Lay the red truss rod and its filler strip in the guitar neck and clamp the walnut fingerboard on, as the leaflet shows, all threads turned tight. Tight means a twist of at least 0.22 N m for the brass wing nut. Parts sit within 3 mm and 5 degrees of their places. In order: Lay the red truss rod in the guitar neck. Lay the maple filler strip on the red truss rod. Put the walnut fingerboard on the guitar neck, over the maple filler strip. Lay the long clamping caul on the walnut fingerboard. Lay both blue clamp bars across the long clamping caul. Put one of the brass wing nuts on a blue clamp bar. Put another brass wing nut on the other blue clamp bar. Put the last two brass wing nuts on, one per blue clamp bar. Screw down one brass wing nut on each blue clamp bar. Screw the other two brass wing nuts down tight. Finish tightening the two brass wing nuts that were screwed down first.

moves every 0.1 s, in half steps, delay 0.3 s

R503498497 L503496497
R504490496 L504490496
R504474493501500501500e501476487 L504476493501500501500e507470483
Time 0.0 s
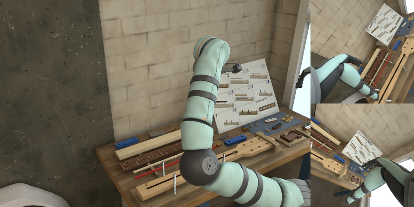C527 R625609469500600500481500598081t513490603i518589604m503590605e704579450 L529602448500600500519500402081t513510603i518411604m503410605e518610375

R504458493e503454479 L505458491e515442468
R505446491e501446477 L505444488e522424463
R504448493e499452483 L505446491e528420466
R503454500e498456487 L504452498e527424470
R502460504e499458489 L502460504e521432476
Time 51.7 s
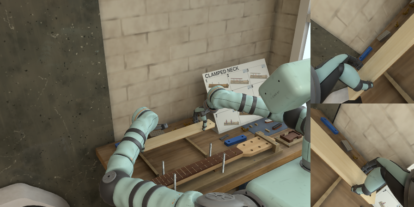C527 R544667513500600502453499588040t513511604i517564605m504564605e626637473 L477668478499600502547502412040t513488605i517436605m504435605e464637386

R543474410 L543474410
R543486410 L543484410
R542500413 L541500415
R537516425 L537514425
R523534453 L523534453
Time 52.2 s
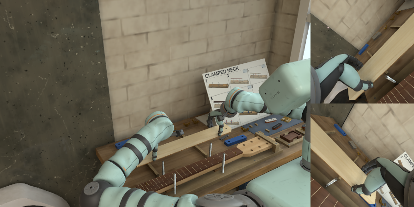C527 R554661491500600501453499588040t513511604i517564605m504564605e638633473 L488661456499600502547502412040t513488605i518436605m504435605e457634376

R509548482 L508548481
R503544497 L502544496
R503532499 L500530500
R502516496 L501514498
R502504496500500500500 L502504496
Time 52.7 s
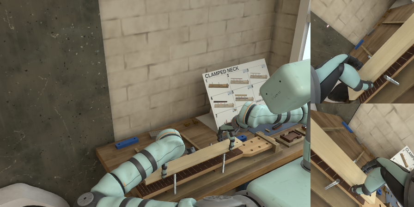C527 R560670479500600501453500588040t513511604i517564605m504564605e645637471 L494671443500600501547501412040t513488605i518436605m504435605e454637368

hold
hold
hold
hold
hold
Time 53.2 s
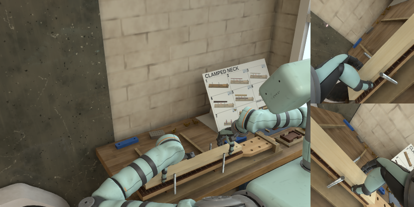C527 R560673478500600500453500588040t513511604i517564605m504564605e645638470 L494674443500600500547500412040t513488605i518436605m504435605e454639367

R502496501 L500496500
R501496503 L499496502
hold
hold
hold
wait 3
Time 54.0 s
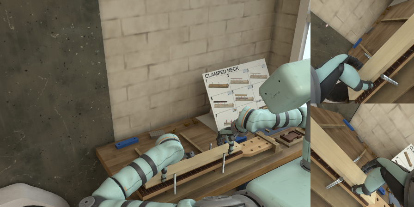C527 R560673479500600500453500588040t513511604i517564605m504564605e645638470 L494674444500600500547500412040t513488605i518436605m504435605e454639368

R501496498 L502498496500498500500
R499498497500498500500 Lt501469492
L502498496
R501500498 L502500496
R501504498 L501504498
R501506498 L501506498
R502510496 L501510498
R502512496 L501512498
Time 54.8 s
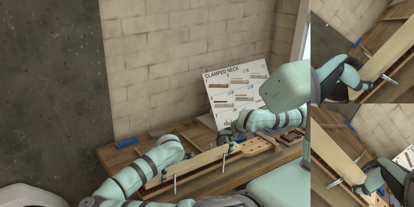C527 R560674479500600500452500588040t513511604i517564605m504564605e645639470 L494674443500600500548500412040t513488605i517436605m504435605e454639368

R501506498 L502506496
hold
L501498498
hold
Rt501524495i500485497m499491498 Lt501476495i500515497m500509498
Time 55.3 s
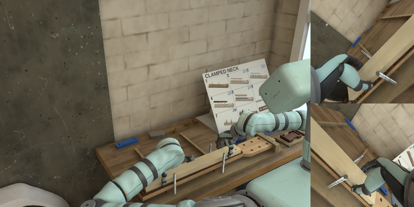C527 R560677479500600500452500588040t513511604i517564605m504564605e645641470 L494677443500600500548500412040t513488605i517436605m504435605e455641367

Rt500508499i500495499m500497499 Lt500492499i500505499m500503499
R501496498t500499500i500501500m500501500 Lt500501500i500499500m500499500
Rt500499500i500501500 L501496498t500501500i500499500
Rt500499500i500502500m500502500 Lt500501500i500498500m500498500
R501494498t500499500i500502500m500503500 Lt500501500i500498500m500498500
R501490498t500495500i500506500m500506500 L501492498t500505500i500494500m500494500
R501476498t500497500i500505500m500504500 L501474498t500504500i500495500m500496500
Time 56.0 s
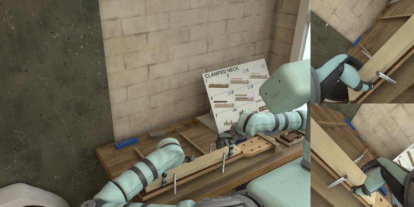C527 R560677479500600500452500588045t513508604i517566605m503566605e645641470 L494677443500600500548500412045t513491605i518434605m503434605e455641367

R504458500t500499500i500503500 L499456502t500501500i500498500m500498500
R516442502500502500500t500502500 L487446516
R527438507 L471442534t500498500
R533448509500502500500t500502500 L458450550500498500500
R532462507500502500500 L452464558
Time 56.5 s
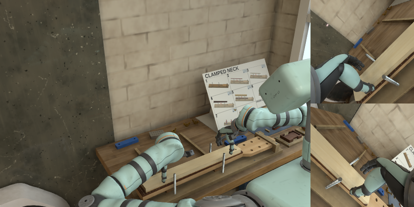C527 R561670479500600500452500588052t513506604i517571605m503570605e645638471 L493671444500600501548500412052t513494605i518429605m503429605e454638368

R520478504 L458474550
R506492500 L468482537
L483488519
hold
hold
